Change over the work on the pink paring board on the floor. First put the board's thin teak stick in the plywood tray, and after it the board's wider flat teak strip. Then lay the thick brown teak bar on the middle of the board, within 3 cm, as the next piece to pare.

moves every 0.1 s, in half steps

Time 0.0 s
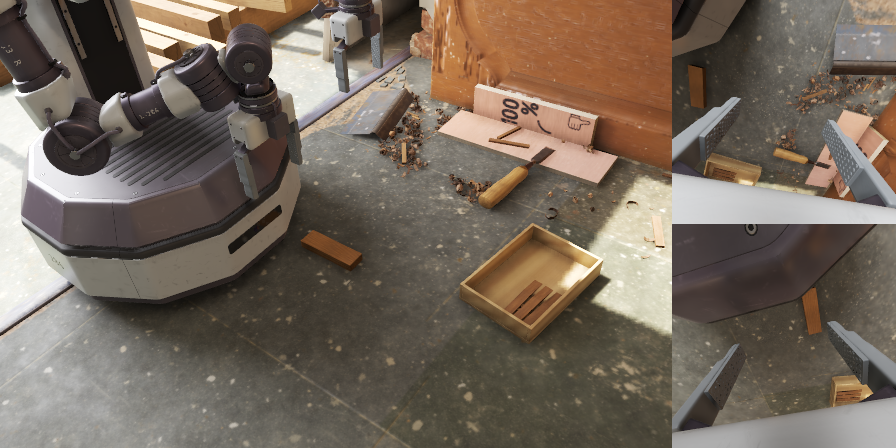C541 R459658464500600500564500577104e388621452 L500652534500600500564500577104e506556588

L500498500500500500460
R500500490498500500500 L517498504500492498460
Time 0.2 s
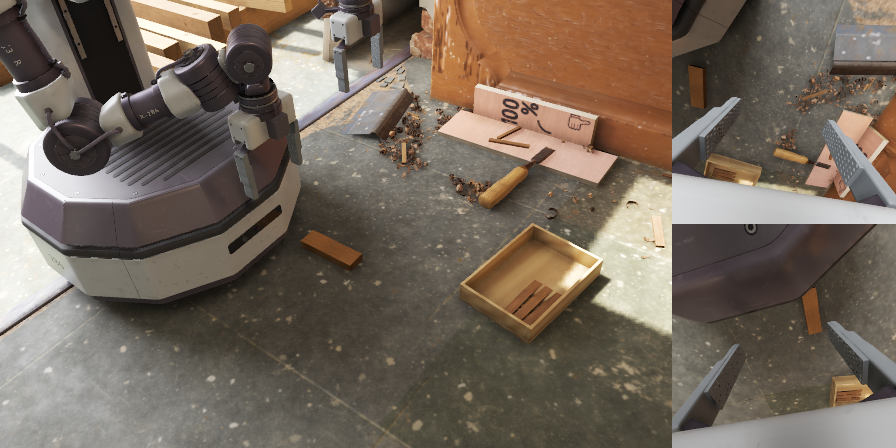C541 R459659464500600500564500577104e388621452 L500652534500600500563500577103e506556588

R500500475496502499500 L543500510497482495460
R500500449491504498500 L570500517494472491460
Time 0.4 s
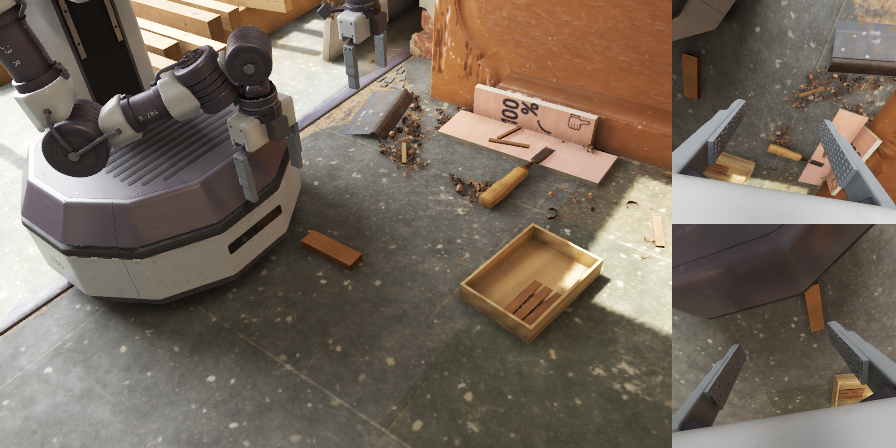C541 R459659461500600498564502577104e388621451 L505652536502600499557500582087e506554589

R501500426487506497500 L583500520493466487460
R502498409485508497500 L589498522493462487460
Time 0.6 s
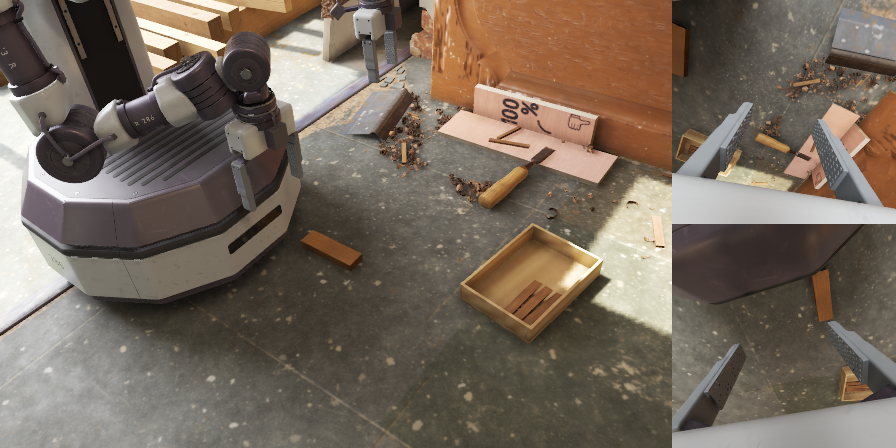C541 R459659453501600493566505575104e387621447 L514652538506600497547500588069e505551592

R503496405485508497500 L591498522493460487460
R502492403485508497500 L594498523495462487461
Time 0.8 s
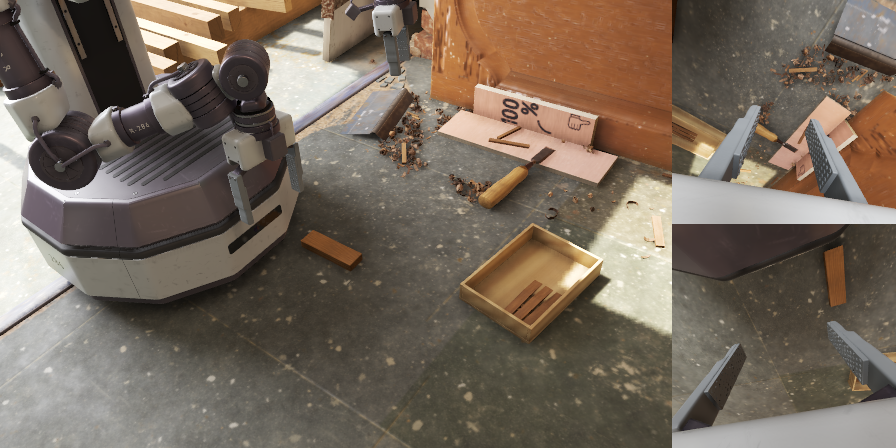C541 R459658443501599488568508573104e387620442 L523652540511599496534501594051e504548593

R500488403483508498500 L592500524496462484500
R501484405483508496500 L592498524496462484500
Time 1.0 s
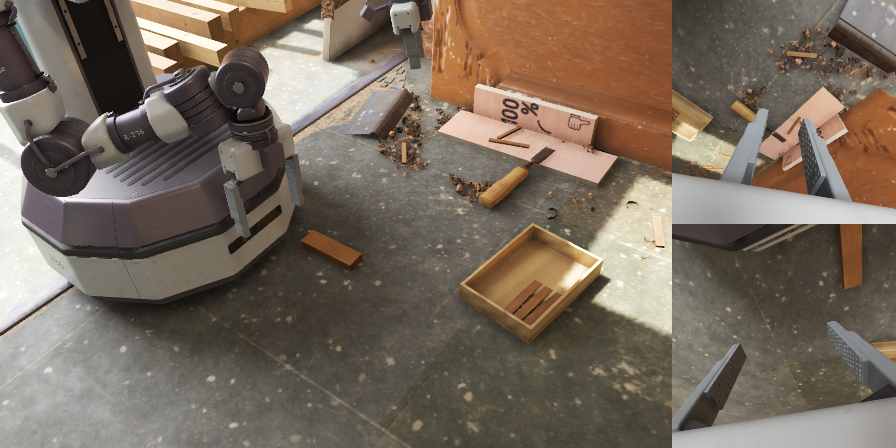C541 R459657434502598482570511570104e387620437 L532652542516599496522500598033e504548593

R498482404483508496500 L590498524496462484500
R498480404485508495500 L590498524499462486500
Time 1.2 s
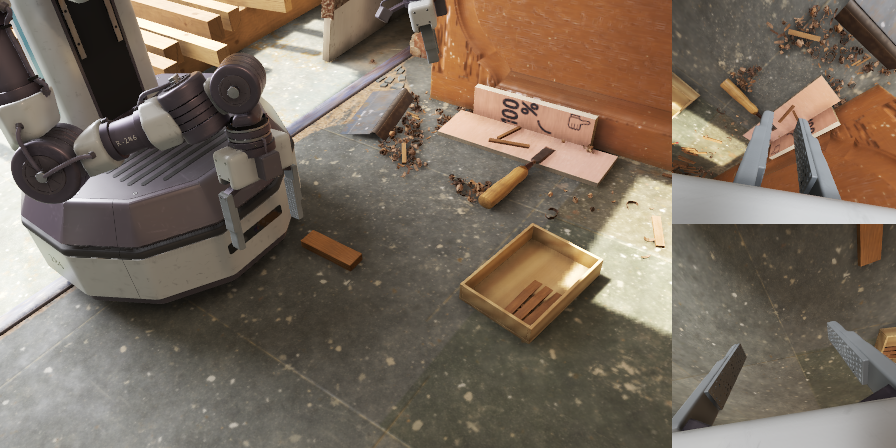C541 R459656427502598478572514568104e386619432 L539652544520598497512501599026e504548593

R498476404485508495500 L590500526501462485500
R497472406483508496500 L590498526501462485500
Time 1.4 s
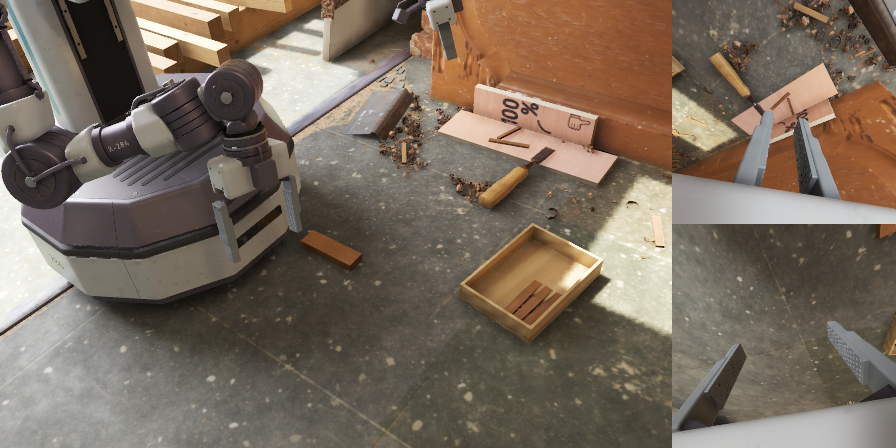C541 R459653415503596472574517565104e385618427 L551653547525597501496500600026e505550592

R495468407483508496500 L588498527503462485500
R494466405483508496500 L588498527503462485500
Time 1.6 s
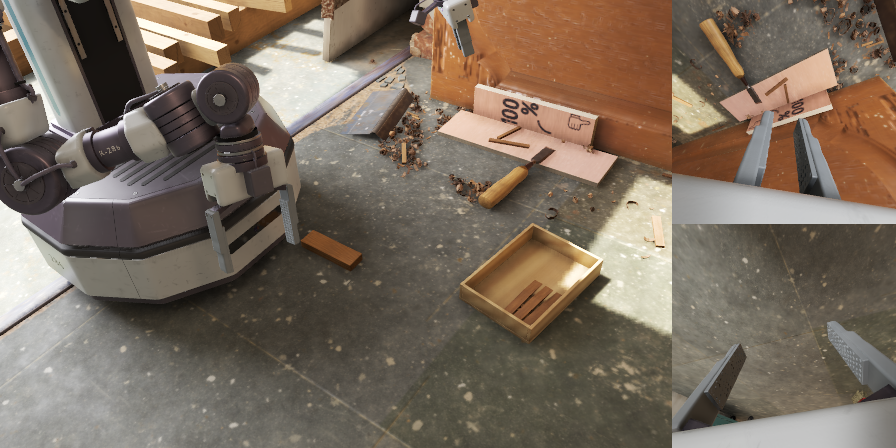C541 R459650405504594466576519562104e385616422 L560653550529595505483500598026e506552589

R493464407485508495500 L589498529503462485500
R493460407485510495500 L589498529505462485500
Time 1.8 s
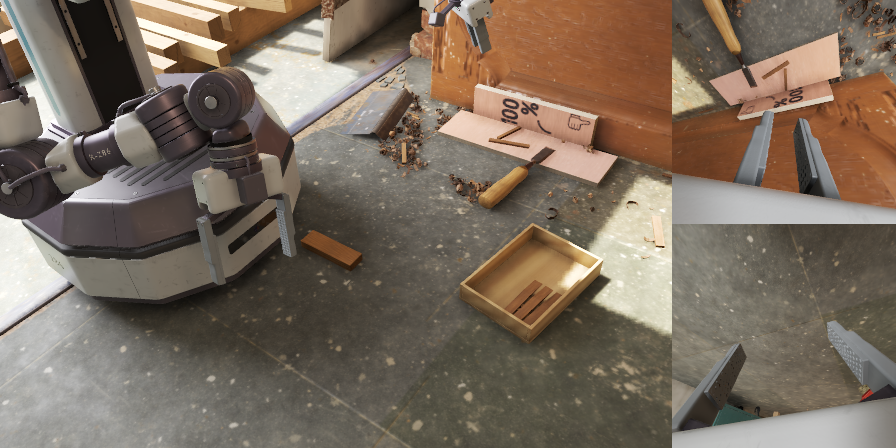C541 R458646396504592461578521559104e384614417 L568653553533594510470501595026e508555586

R491456408482510494500 L589498529507462486500
R492460420485508495500 L584498526507464486500
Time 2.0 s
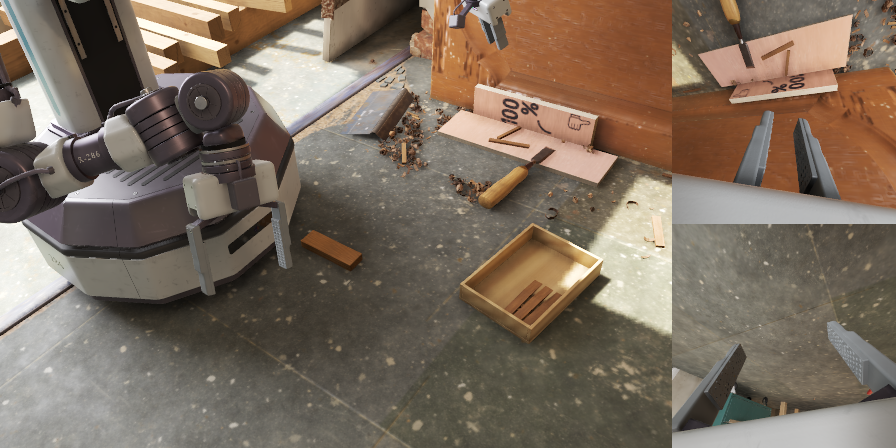C541 R457642387504589455581523555104e383612413 L577653556535592516458500591026e510559582

R492468440489506496500 L571496525506468488500
R496480466493504497500 L547496518504478491500
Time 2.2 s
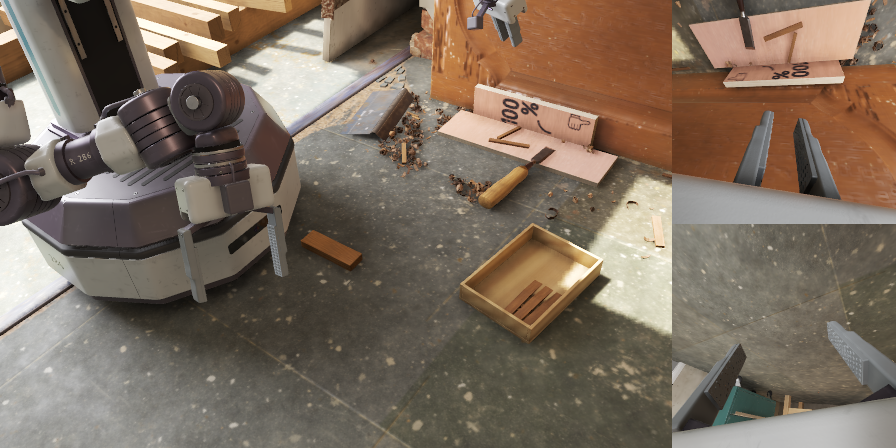C541 R457640383504588453582524553104e383610409 L583653558536591521450500587026e512562577

R496490484 L522496507
hold
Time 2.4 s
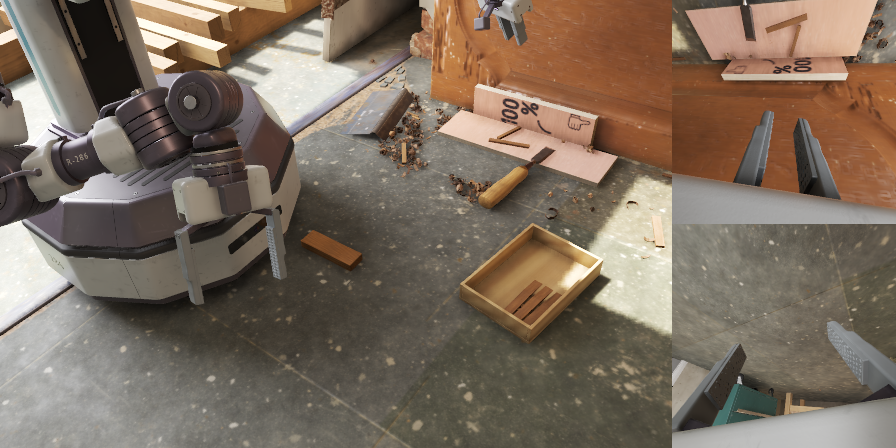C541 R457639381504588452582524552104e382610408 L586653559537590523446500584026e513563574

L500496500
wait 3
L500496500
hold
hold
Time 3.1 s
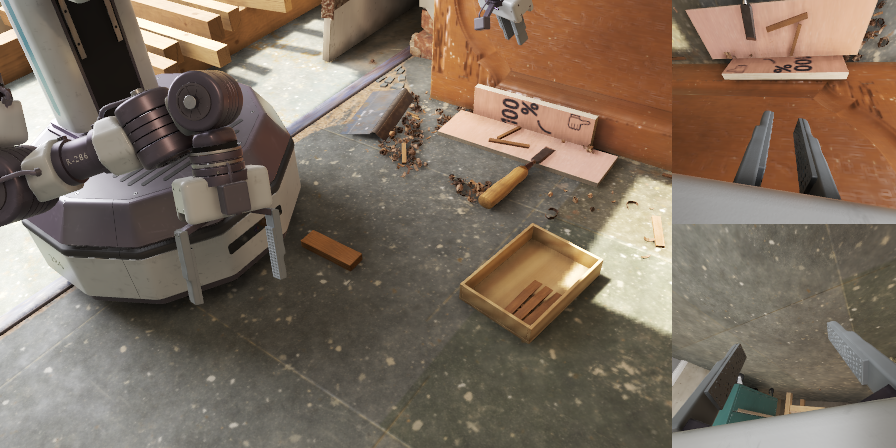C541 R457639381504588452582524552104e382610408 L586653559537590523447500585026e513563575

L498496499
R500502500 L498498499
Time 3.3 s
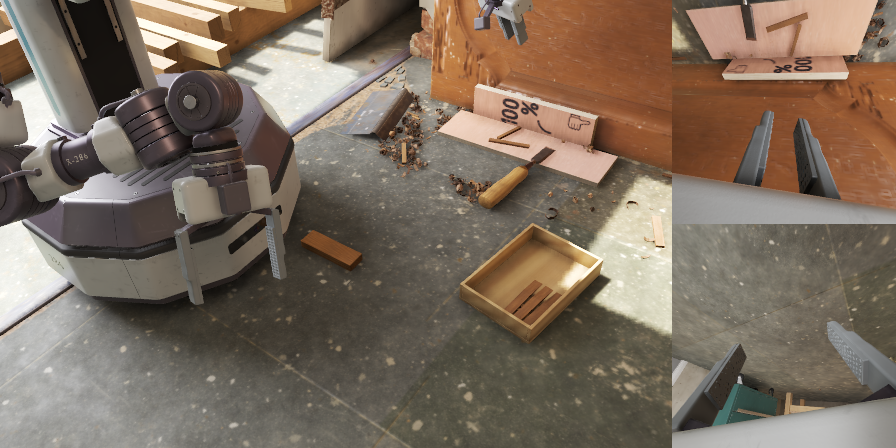C541 R457639381504588452582524552104e382610408 L586653559537590523447500585026e513563575

R500510500e502510500 L498506500e505506495
R498522500e502524500 L500520500e505518495
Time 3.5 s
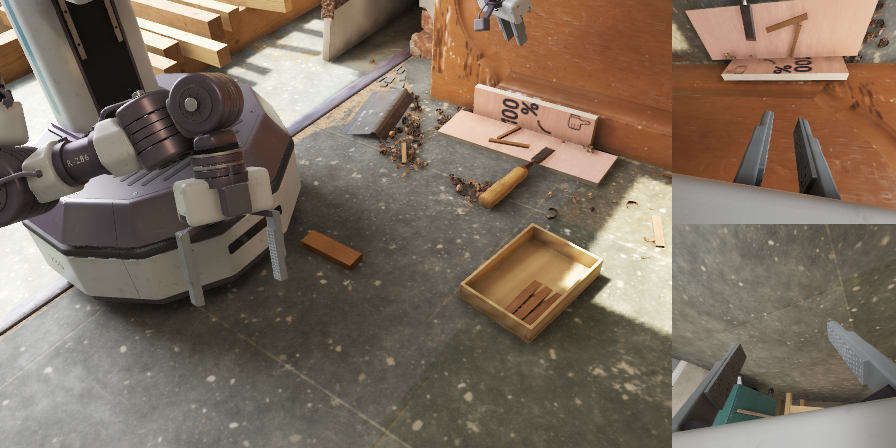C541 R457640381504588452582524552104e382610408 L586654559537590523447500585026e513563574

R498534500e502536500 L500532500e503534495
R498542500e500542502 L498542500e501546496
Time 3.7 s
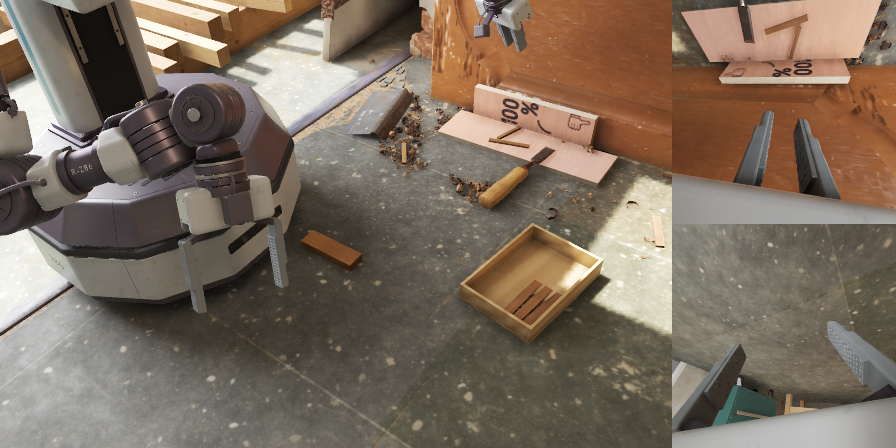C541 R457644381504588452582524552104e382614408 L586658559537590523447500585026e513566574

R500552500e499544502 L498550500e501552494
R500552500e498544500 L500550500e501550494
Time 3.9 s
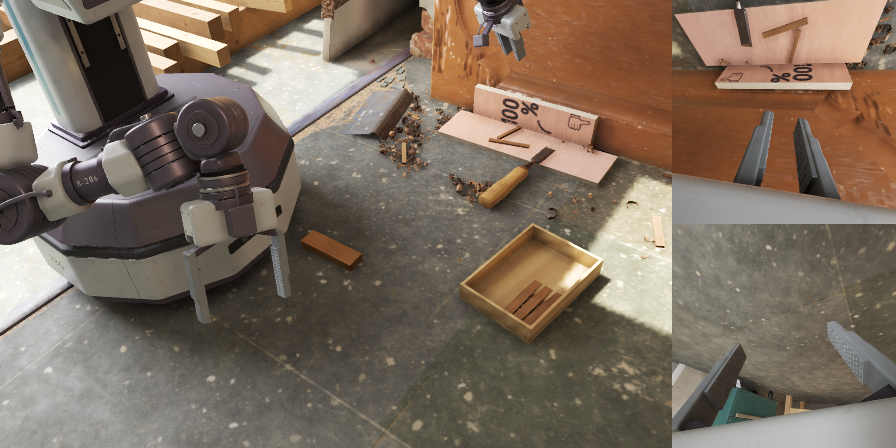C541 R457650381504588452582524552104e382618408 L586663559537590523446500584026e513571574

R498548500e500544500 L500546500e501548496
R498542500e500546500 L498542499e501546498
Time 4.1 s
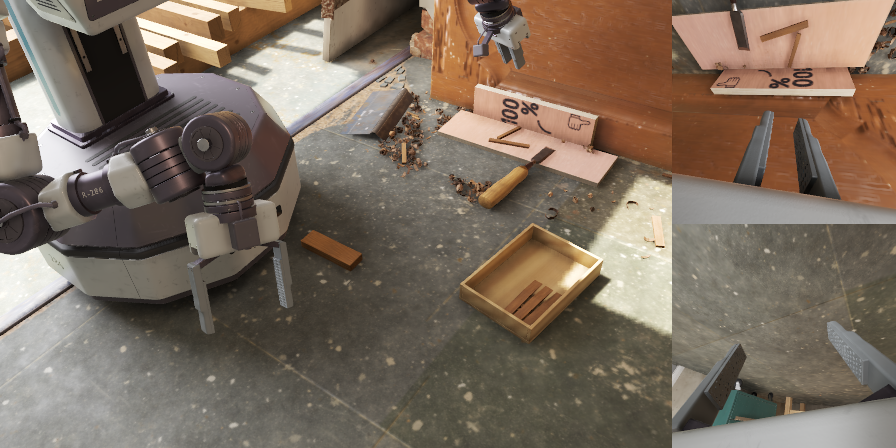C541 R457654381504588452582525552104e382622408 L586668559537590523447500584026e513575574

R500542500e502546501 L498542499e501546498
R500546500e502546501 L500544500e501548496
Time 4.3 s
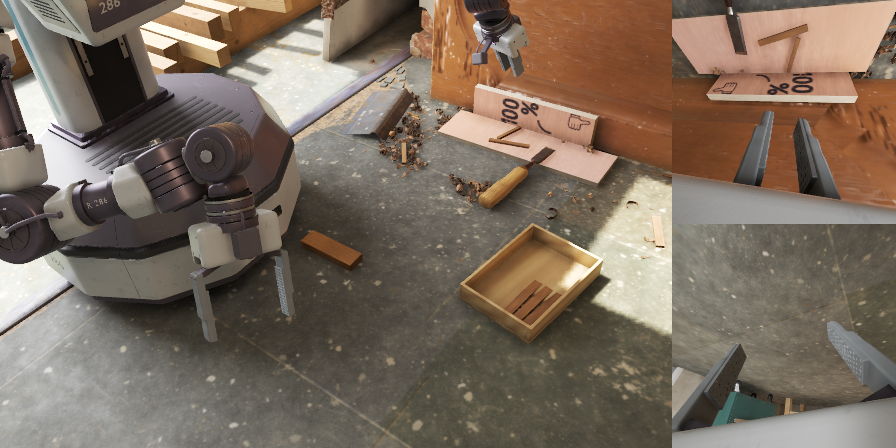C541 R457657381504588452582524552104e382627408 L586671559537590523447500585026e513580574

R500544500e502546500 L500540500e501548498
R500542500e502546500 L498540500e501548498
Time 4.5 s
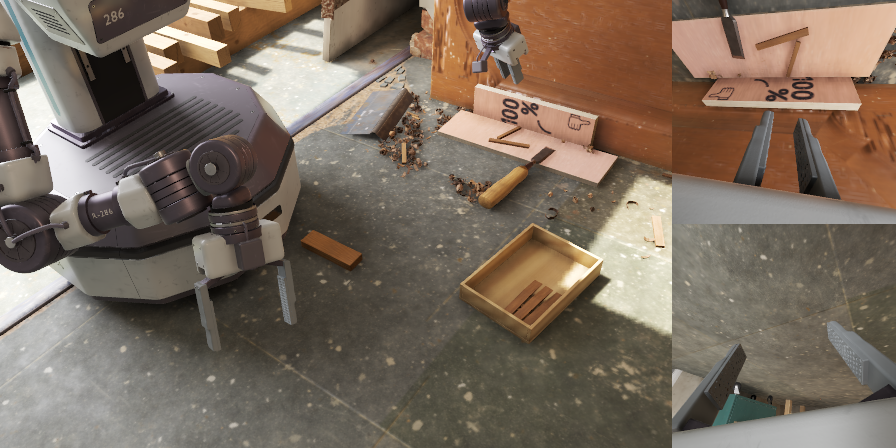C541 R457662381504588452582524552104e382631408 L586676559537590523447500585026e513584574

R500544500e502546500 L498542500e501548498
R500546500e500546502 L500546500e501548496
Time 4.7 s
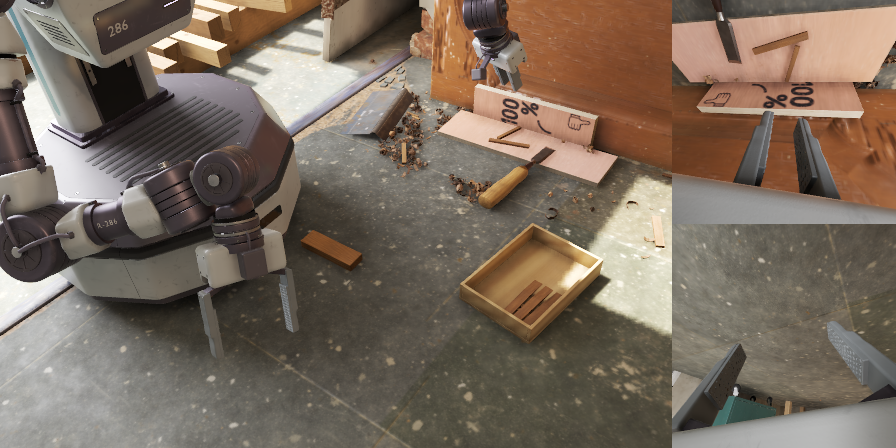C541 R457667381504588452582524552104e382636408 L586680559537590523447500585026e513589574

R498544500e500546500 L500542500e501546496
R498542500e500546500 L500540500e501546498
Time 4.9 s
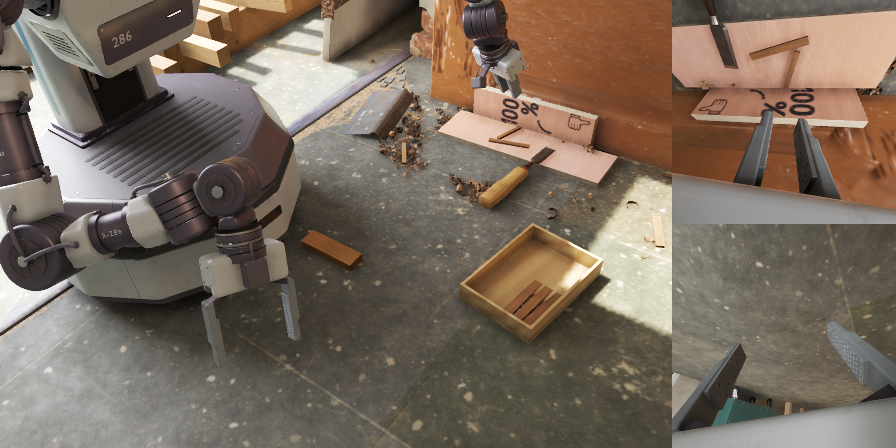C541 R457671381504588452582524552104e382640408 L586685559537590523447500585026e513593574

R500546500e500546500 L498542500e501548498
R500546500e502546501 L500544500e501548496
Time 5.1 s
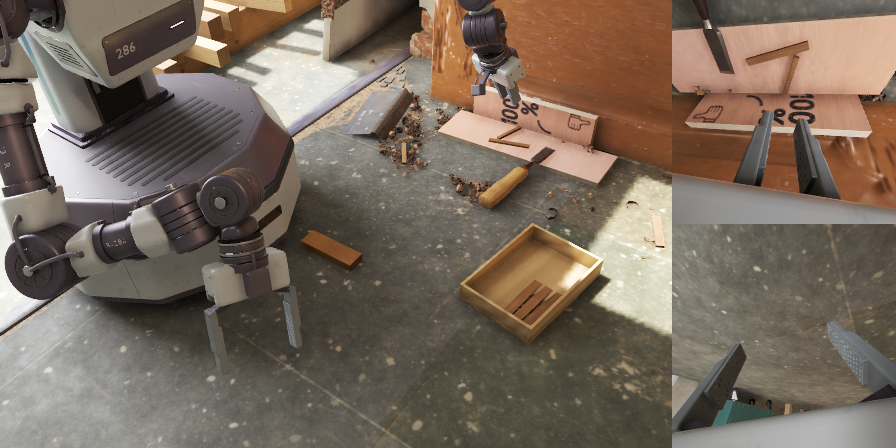C541 R457677381504588452582524552104e382645408 L586690559537590523447500585026e513598574

R500544500e502544501 L500542500e501548496
R500540500e500544500 L500540500e501546498
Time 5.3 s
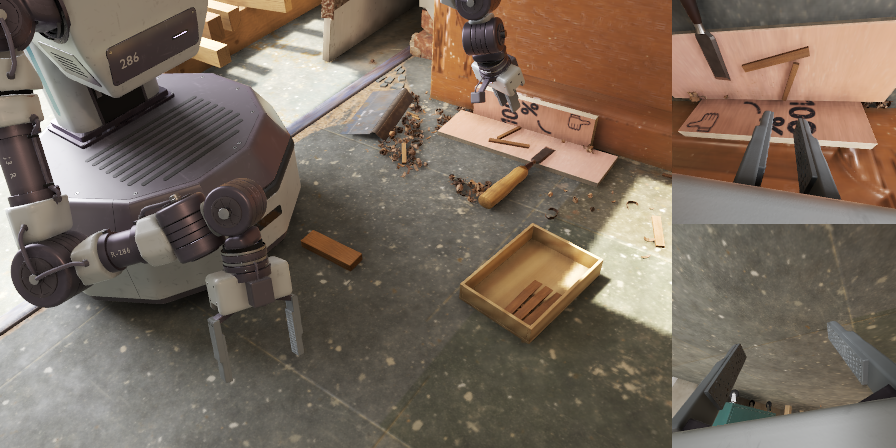C541 R457681381504588452582524552104e382649408 L586695559537590523447500584026e513603574

R500540500e502544500 L498540499e501546498
R500540500e502546500 L498540500e501546498
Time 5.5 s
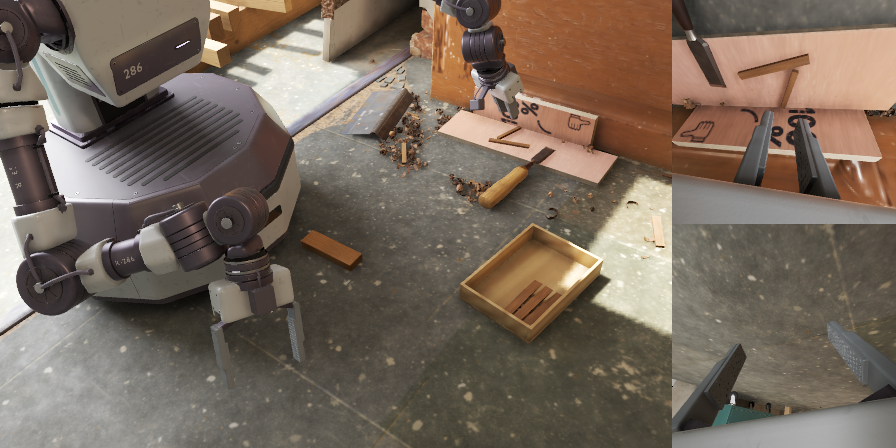C541 R457686381504588452582524552104e382654408 L586699559537590523447500585026e513607574

R500538500e502546500 L500536500e502544500
R500530500e504542499 L500526500e502538501
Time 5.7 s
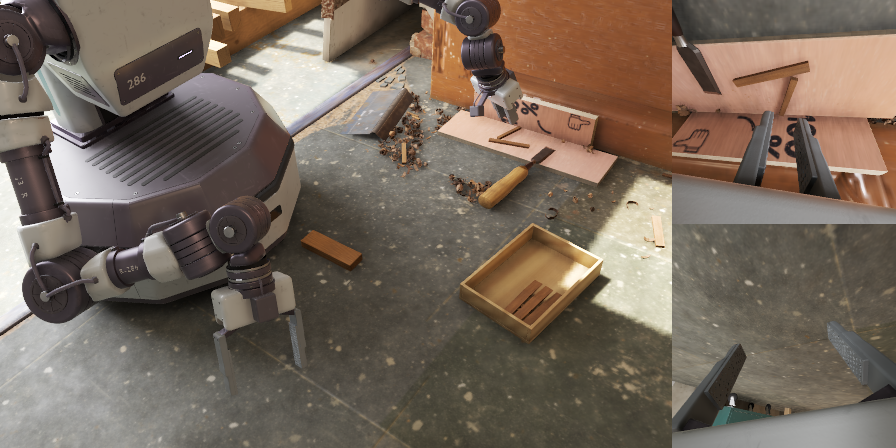C541 R457689381504588452582524552104e382658408 L586703559537590523447500585026e513611574

R498518500e502528500 L500514500e502524500
hold
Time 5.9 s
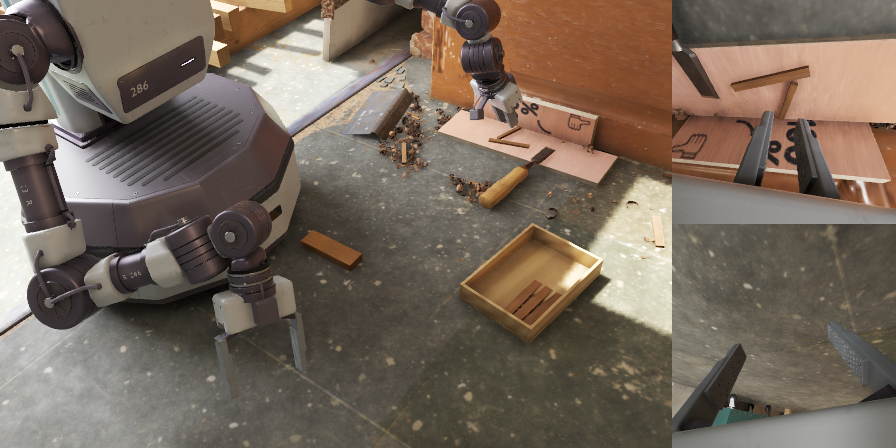C541 R456691381504588452582524552104e383662408 L586704559537590523447500585026e513614574

hold
hold
hold
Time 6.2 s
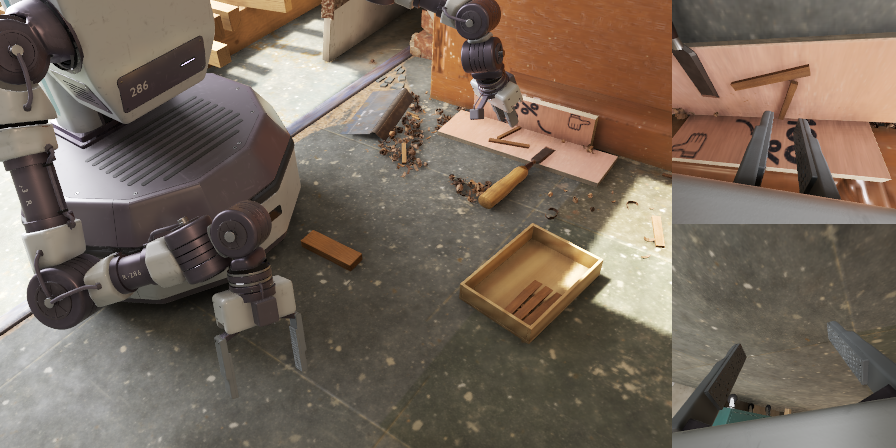C541 R456691381504588452582524552104e382662408 L586704559537590523447500585026e514614574

R500500500
L500500500
L505510505
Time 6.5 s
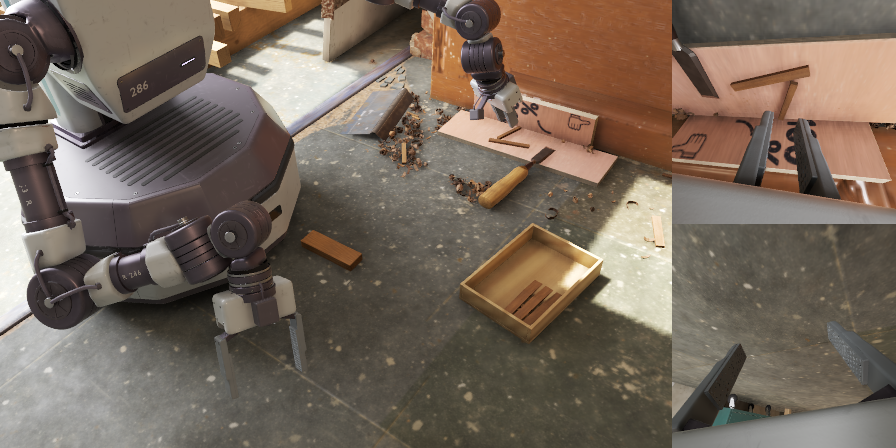C541 R456691381504588452582524552104e382662408 L586704559537590523447500585026e514614574

L512526509
L515536511
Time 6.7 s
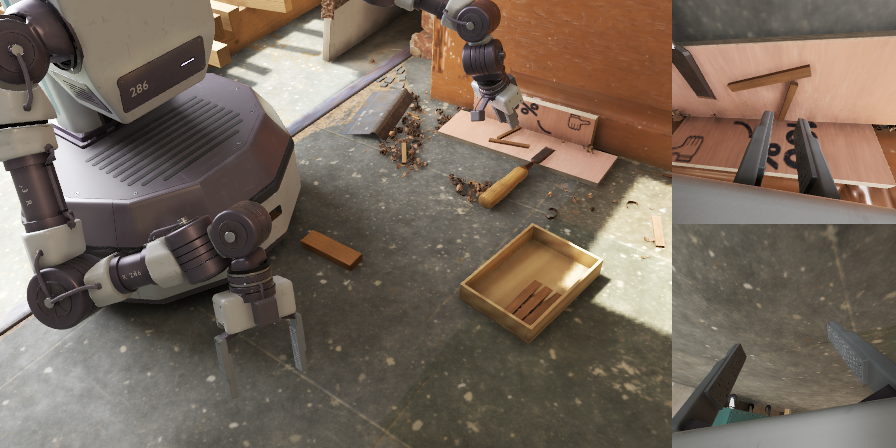C541 R456691381504588452582524552104e383662408 L587707560537590523447500585026e514615573

L512536507500502500500
L507530504
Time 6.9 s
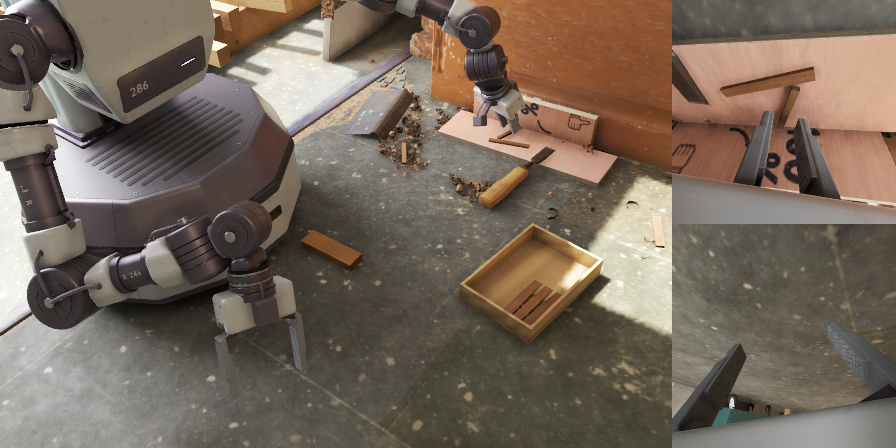C541 R456691381504588452582524552104e383662408 L588711560537590523447500585026e514617571

L502522501
L500512500
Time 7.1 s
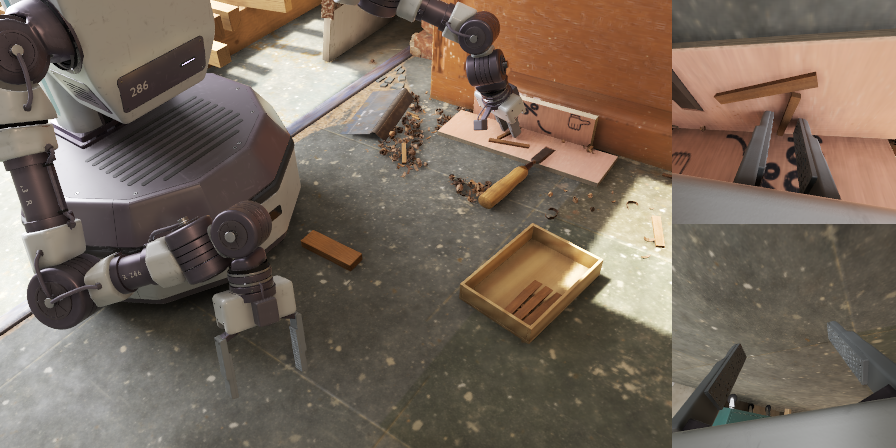C541 R457691381504588452582524552104e383662408 L589713561537590523447500585026e514619570

hold
L498506500500500500475
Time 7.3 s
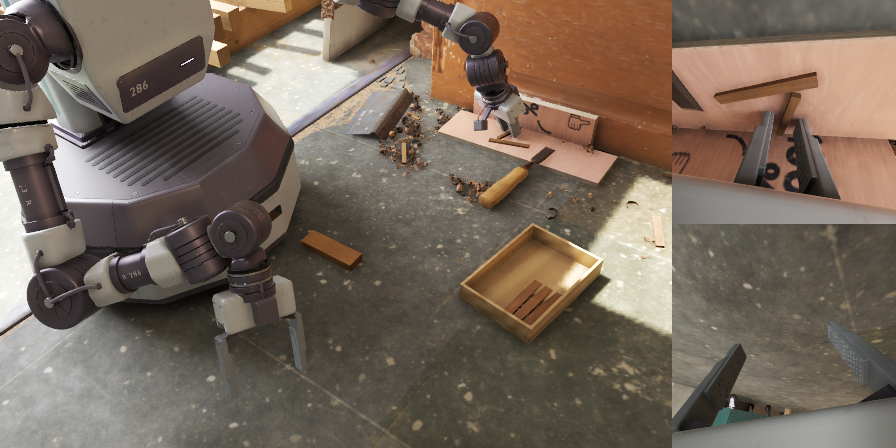C541 R457691381504588452582524552104e383662408 L589713561537590523447500585025e514619570

hold
hold
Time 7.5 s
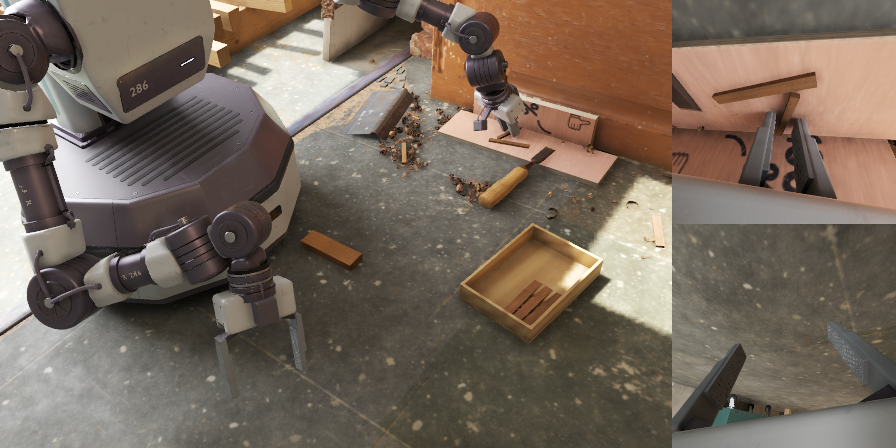C541 R457691381504588452582524552104e383662408 L589713561537590523447500585017e514619570

hold
hold
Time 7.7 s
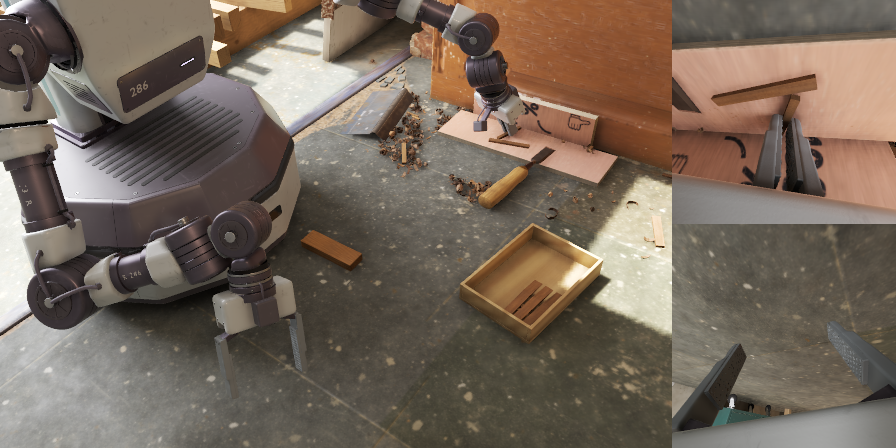C541 R456691381504588452582524552104e383662408 L589714561537590523447500585007e514619569

hold
hold
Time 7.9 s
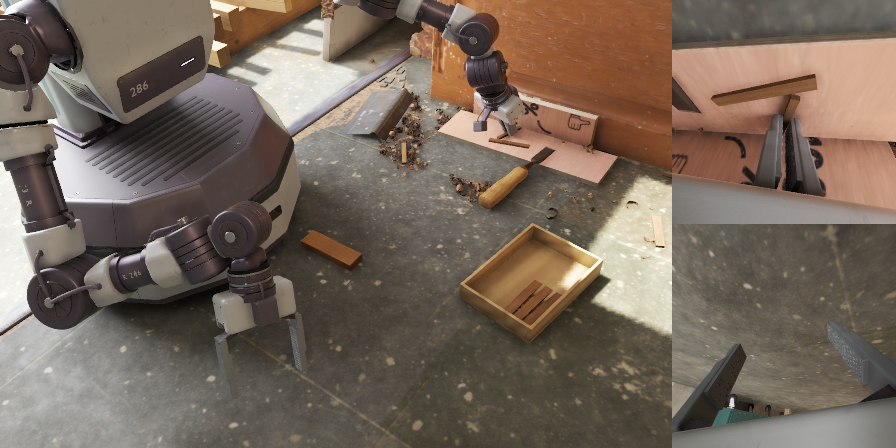C541 R457691381504588452582524552104e383662408 L589714561537590523447500585007e514619569

hold
hold
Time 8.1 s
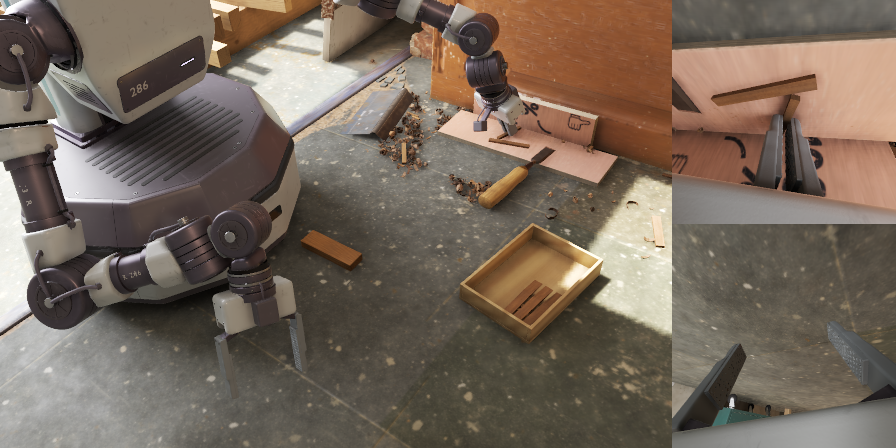C541 R457691381504588452582524552104e383662408 L589714561537590523447500585006e514619569

hold
L497472495
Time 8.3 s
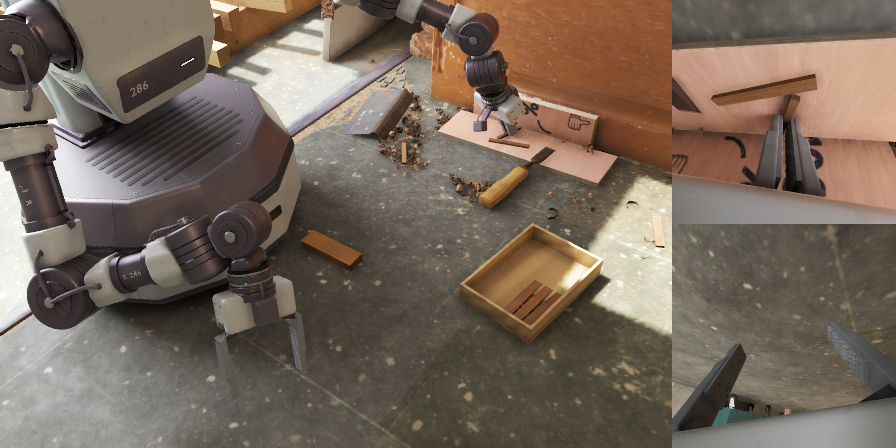C541 R457691381504588452582524552104e383662408 L588714561537590523447500585006e514619569

L493444487500502500500
L495414468500508500500
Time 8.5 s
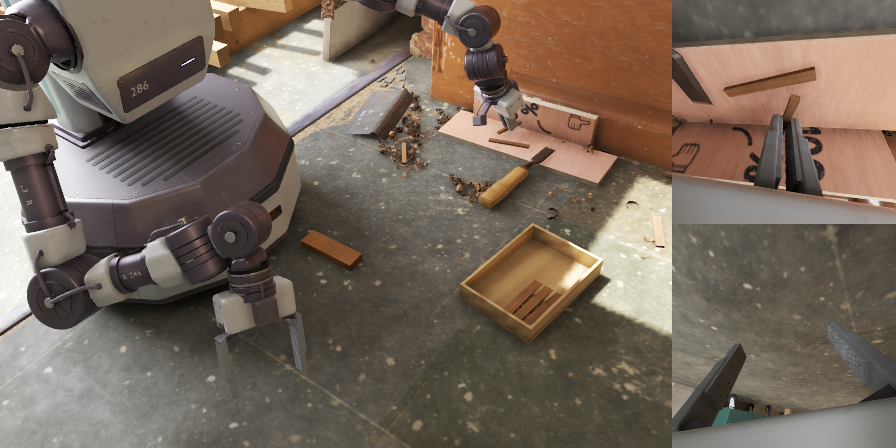C541 R457691381504588452582524552104e383662408 L588707559537590522448500585006e514617572

L498412447500516500500
L506430421500524500500
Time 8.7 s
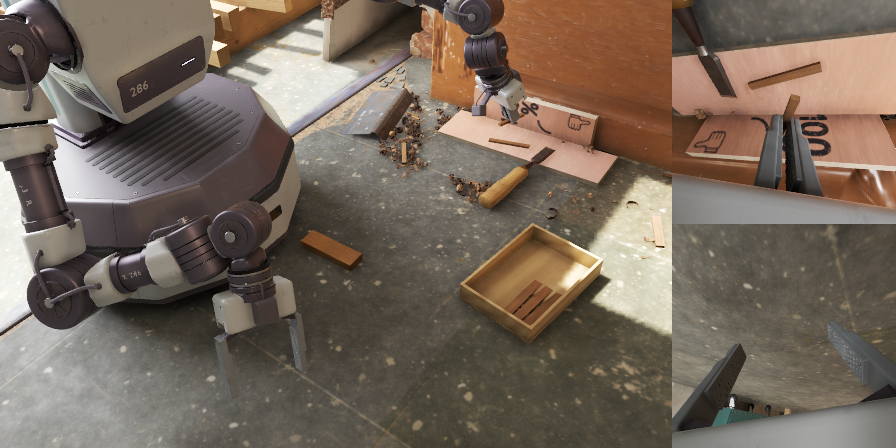C541 R457691381504588452582524552104e383662408 L588699553539590520454500589006e514613574

L513458398500526500500
L516482383500528500500
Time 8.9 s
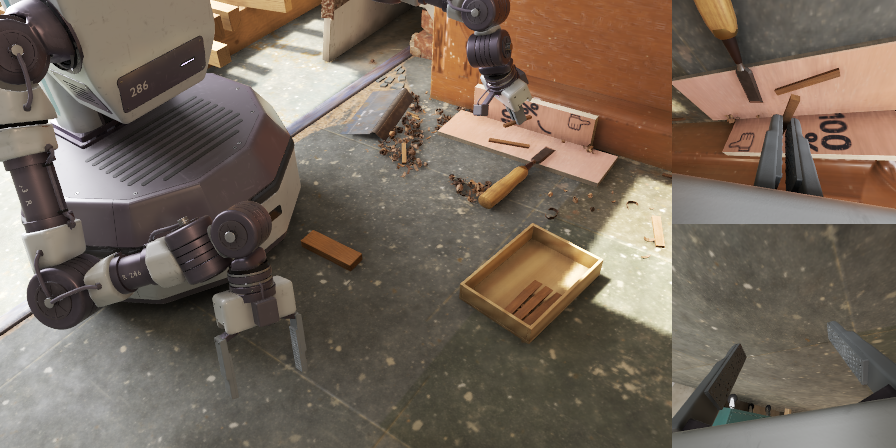C541 R456691381504588452582524552104e383662408 L589696542540590516462500593006e516613571

L517492379500528500500
L513498380500530500500
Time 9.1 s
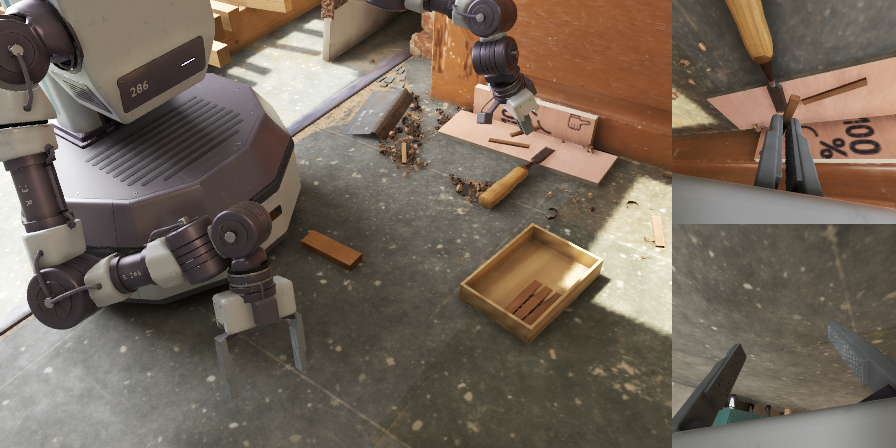C541 R456691381504588452582524552104e383662408 L590695534541590513469500595006e518614564

L509498379500528498500e519510432
L503496380500528498500
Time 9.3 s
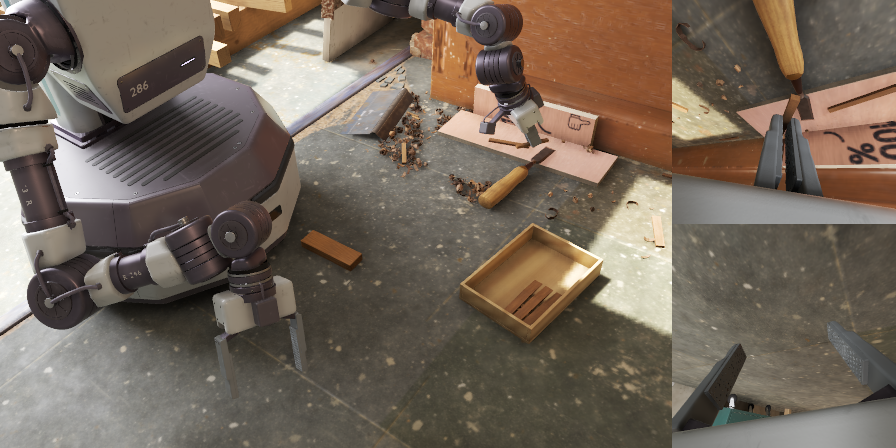C541 R457691381504588452582524552104e383662408 L592696519543590508481500598006e520616558

L498496377500528498500
L493498381500528500500
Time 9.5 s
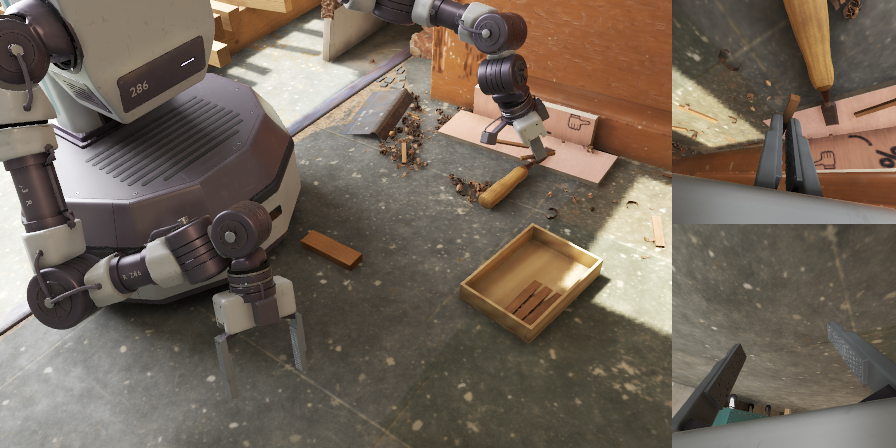C541 R457691381504588452582524552104e383662408 L591695507544590504491500600006e521616551

L489498379500530500500
L483496383500530500500
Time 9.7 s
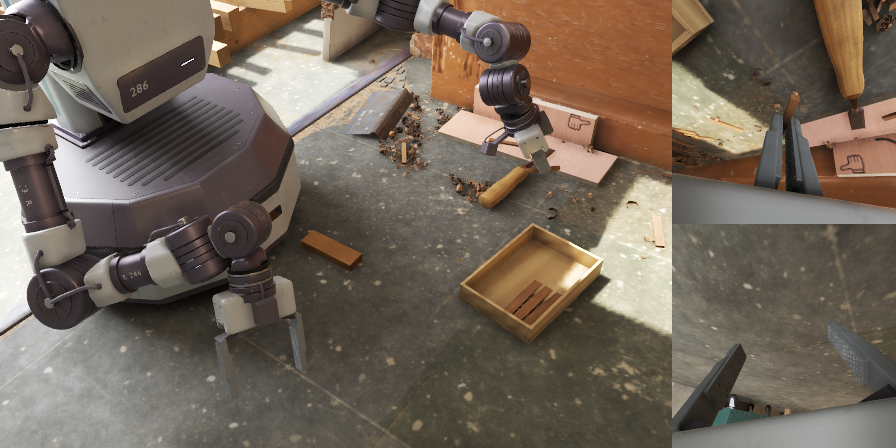C541 R456691381504588452582524552104e383662408 L590695495543590500501500600006e522617544

L479498382500528498500
L475498383500528498500
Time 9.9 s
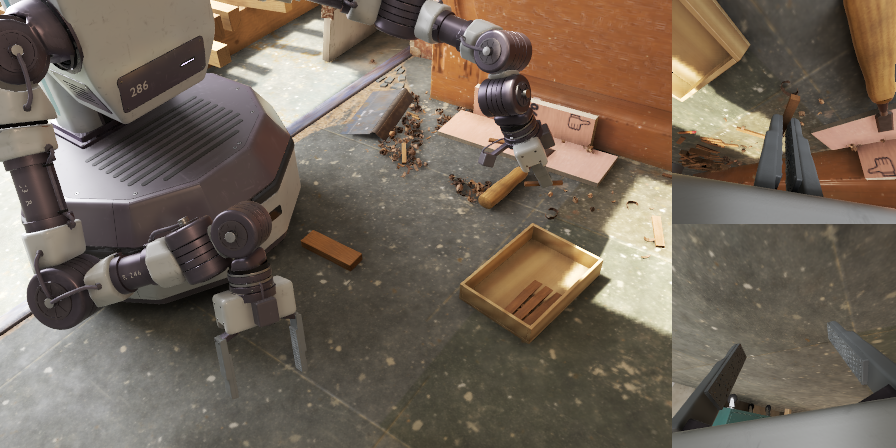C541 R456691381504588452582524552104e383662408 L588696483544590495510500599006e522618538

L473502383500528500500e499500426
L477510384500528500500
